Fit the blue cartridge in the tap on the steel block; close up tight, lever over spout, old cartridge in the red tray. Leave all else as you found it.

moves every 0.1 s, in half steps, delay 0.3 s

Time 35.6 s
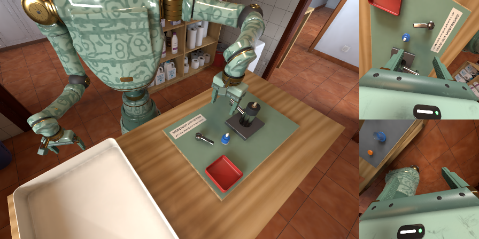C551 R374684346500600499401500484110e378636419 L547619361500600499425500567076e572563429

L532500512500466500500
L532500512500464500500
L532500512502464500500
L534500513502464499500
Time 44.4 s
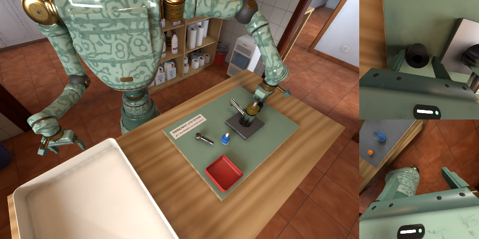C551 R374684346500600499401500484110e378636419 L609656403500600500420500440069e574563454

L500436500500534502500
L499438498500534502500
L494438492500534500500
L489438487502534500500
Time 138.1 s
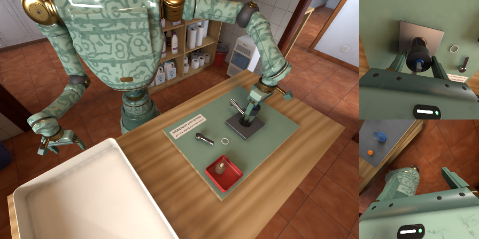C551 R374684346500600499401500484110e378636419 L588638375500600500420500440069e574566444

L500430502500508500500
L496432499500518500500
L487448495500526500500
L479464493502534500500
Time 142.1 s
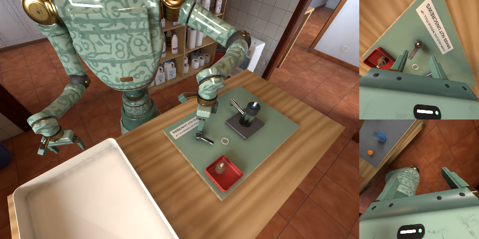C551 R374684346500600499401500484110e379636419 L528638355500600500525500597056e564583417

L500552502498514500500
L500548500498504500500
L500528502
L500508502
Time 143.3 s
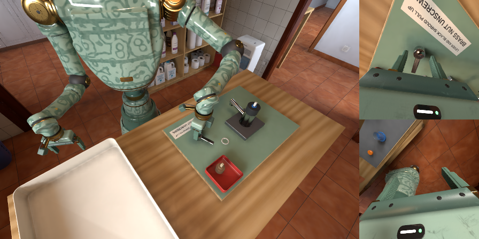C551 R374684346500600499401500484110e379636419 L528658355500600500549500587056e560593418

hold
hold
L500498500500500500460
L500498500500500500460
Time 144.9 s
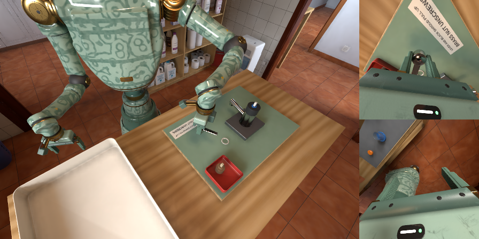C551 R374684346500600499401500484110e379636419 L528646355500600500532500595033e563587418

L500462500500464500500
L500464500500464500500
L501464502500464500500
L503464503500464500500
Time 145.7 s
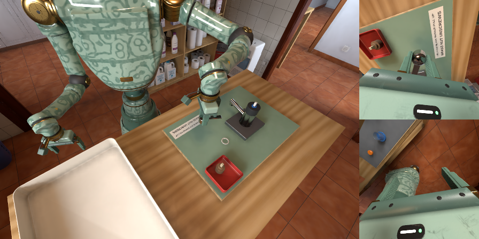C551 R374684346500600499401500484110e379636419 L529630355500600499477500597033e566578417

L521470507502464500500
L525474508500464500500
L526478511500464498500
L530482512500466498500
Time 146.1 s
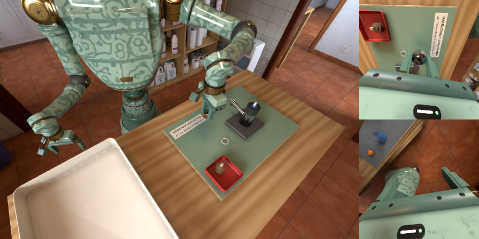C551 R374684346500600499401500484110e379636419 L533623356500600500451500587033e568573419

L532486512500466500500
L532490512500464500500
L534494513500464500500
L534496513500464500500
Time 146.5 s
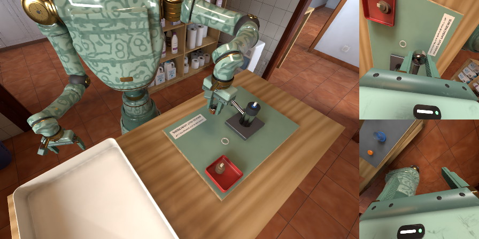C551 R374684346500600499401500484110e379636419 L539619358500600500429500570033e570569424

L534496513500464500500
L534498513500464500500
L534500513500464498500
L534500513500464498500
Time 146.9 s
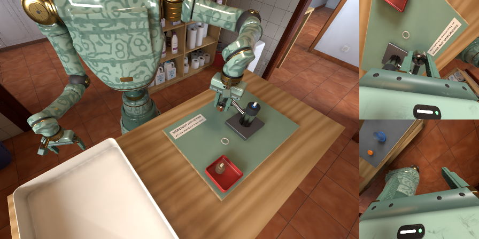C551 R374684346500600499401500484110e379636419 L546619361500600500414500551033e571568428

L534498513500464500500
L534498513500464500500
L534498513500464500500
L534498513500464500500
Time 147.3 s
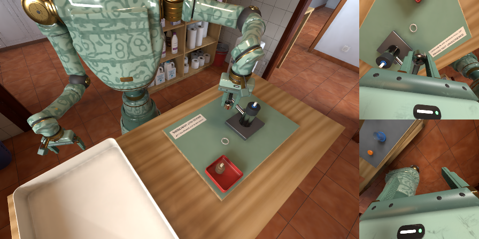C551 R374684346500600499401500484110e379636419 L555619364500600500402500521033e573566433

L534500513500466500500
L534500513500464500500
L534498513500464498500
L534498513500464498500
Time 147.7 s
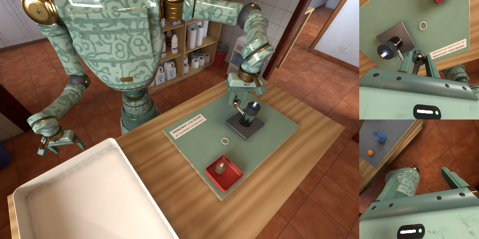C551 R374684346500600499401500484110e379636419 L561619366500600500400500497033e573564437

L534498513500464500500
L534498513500464500500
L534498513500464500500
L532500512500464500500
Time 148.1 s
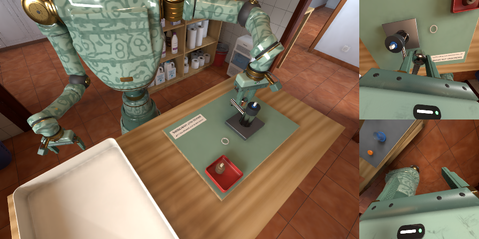C551 R374684346500600499401500484110e379636419 L570619369500600500406500466033e574563441

L533500515500466500500
L545500517500474498500
L553500519500482498500
L544512515500490500500
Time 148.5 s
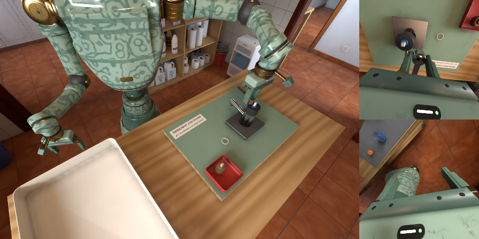C551 R374684346500600499401500484110e379636419 L577619371500600500417500444033e574562443

L526524511
L513520505
hold
hold
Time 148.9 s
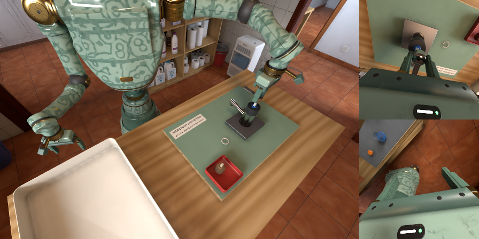C551 R374684346500600499401500484110e379636419 L587622375500600500424500435033e574562446

hold
L498502501
L497506503
L497508503
L500508502
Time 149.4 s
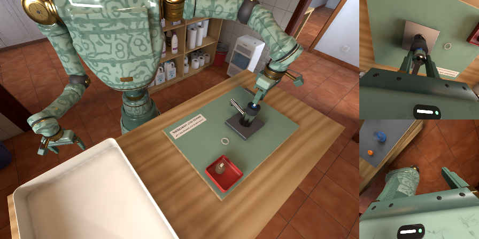C551 R374684346500600499401500484110e379636419 L588623375500600500424500435033e574562446

L500512500
L500514500
hold
hold
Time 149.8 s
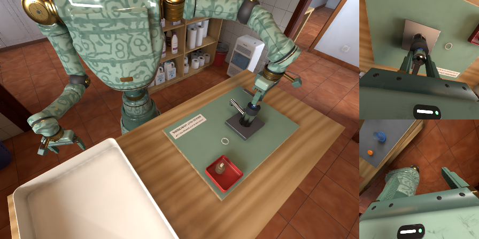C551 R374684346500600499401500484110e379636419 L587625376500600500424500435033e574563446

hold
L498504500
L498512500
L500518500
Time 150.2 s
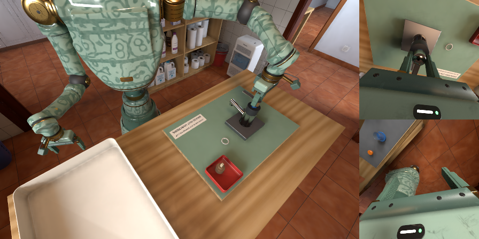C551 R374684346500600499401500484110e379636419 L587626376500600500424500435033e574563446

L500520500498500500500
L500524500
L500530500
L500532502
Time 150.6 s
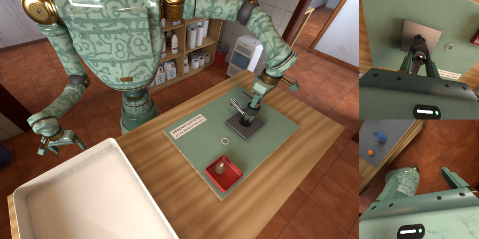C551 R374684347500600499401500484110e379636419 L587629376500600499424500435033e574563446

hold
hold
hold
L502502499500500500500
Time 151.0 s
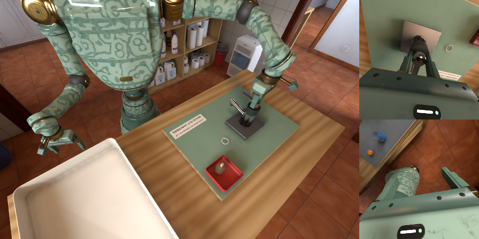C551 R374684347501600499401500484110e379636419 L587629376501600498424500435033e574563446

hold
hold
hold
L500500500
hold
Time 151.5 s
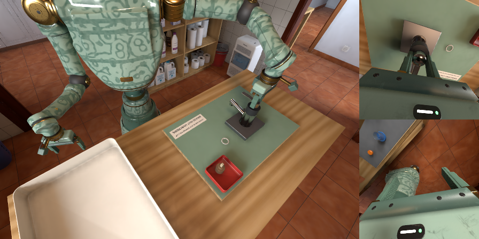C551 R374684347500600499401500484110e378636419 L587629376501600499424500435033e574563446

hold
hold
L500500500500500500510
L500500500500500500507
hold
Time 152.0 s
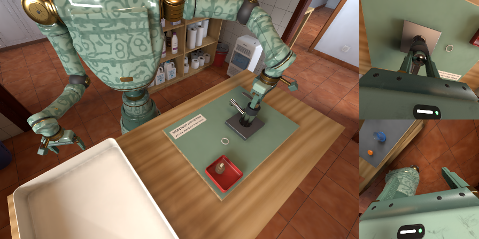C551 R374684346500600499401500484110e378636419 L587629376501600498424500435033e574563446

hold
L500498500500500500520
L498496501501500502500
L498488501
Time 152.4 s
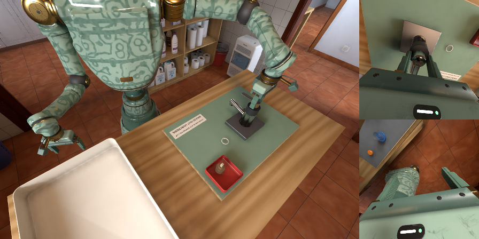C551 R374684346500600499401500484110e378636419 L587629375501600499424500435040e574563446

L500464500502500500500
L500436502
L490416508
L477412517
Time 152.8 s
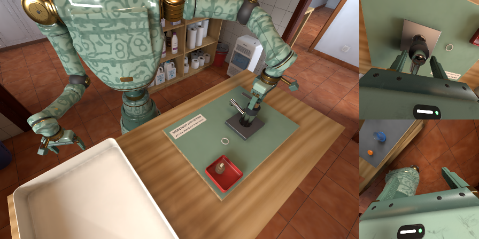C551 R374684346500600499401500484110e378636419 L587627376500600500424500435060e574563446

L452436537
L429464552
L419482560
L424490557
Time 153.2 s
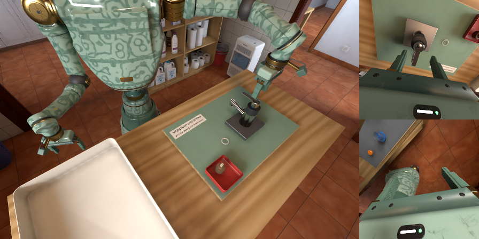C551 R374684346500600499401500484110e379636419 L583610378500600499424500435060e574558452

L439494547
L455496532
L478500515
L493502504
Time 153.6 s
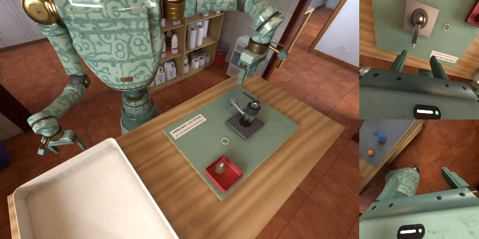C551 R374684346500600499401500484110e378636419 L567606390501600499424500435060e573554463

hold
hold
hold
hold
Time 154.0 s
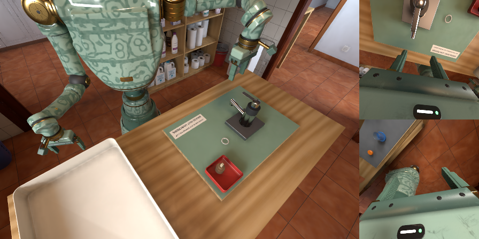C551 R374684346500600499401500484110e378636419 L563606393500600500424500435060e572553465

hold
hold
hold
hold
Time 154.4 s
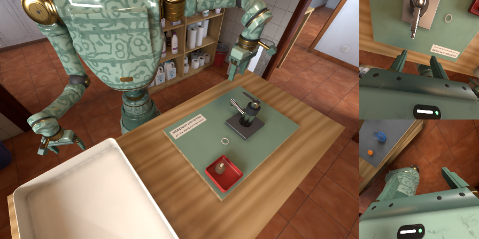C551 R374684346500600499401500484110e378636419 L563606393500600500424500435060e572553465

hold
hold
hold
hold
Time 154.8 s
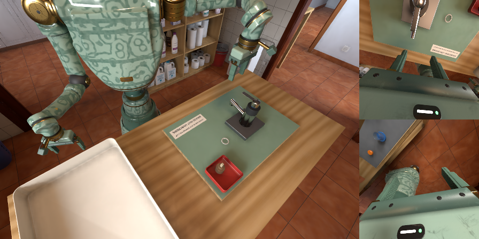C551 R374684346500600499401500484110e378636419 L563606393500600500424500435060e572553465

done
